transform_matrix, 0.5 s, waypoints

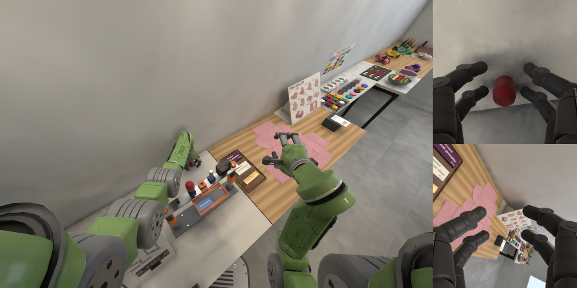R 458 -197 1250, 87 -1 -50, 50 2 87, 45, tips 18 -31 147, 18 31 147, -18 31 147, -18 -30 147. L 616 195 823, 0 0 -100, -47 88 0, 45, tips 18 31 147, 18 -30 147, -18 -30 146, -18 30 146. Base. Camera 111 5 1667, 63 4 -77, 7 -100 0
right matrix: -0.005 0.501 0.866 0.458 1.000 0.022 -0.007 -0.197 -0.022 0.865 -0.501 1.250; gripper: 0.045; thumb: 0.018 -0.031 0.147; index: 0.018 0.031 0.147; middle: -0.018 0.031 0.147; ring: -0.018 -0.030 0.147
left matrix: -0.884 -0.468 0.000 0.616 -0.468 0.884 -0.001 0.195 0.000 -0.001 -1.000 0.823; gripper: 0.045; thumb: 0.018 0.031 0.147; index: 0.018 -0.030 0.147; middle: -0.018 -0.030 0.146; ring: -0.018 0.030 0.146
base: 0.000 0.000 0.000

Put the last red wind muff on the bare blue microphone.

right matrix: -0.005 0.500 0.866 0.458 1.000 0.022 -0.007 -0.197 -0.022 0.866 -0.500 1.250; gripper: 0.046; thumb: 0.019 -0.030 0.147
left matrix: -0.883 -0.469 0.004 0.616 -0.469 0.883 -0.001 0.195 -0.003 -0.003 -1.000 0.824; gripper: 0.031; thumb: 0.018 0.022 0.147; index: 0.018 -0.023 0.147; middle: -0.018 -0.023 0.146; ring: -0.018 0.024 0.146
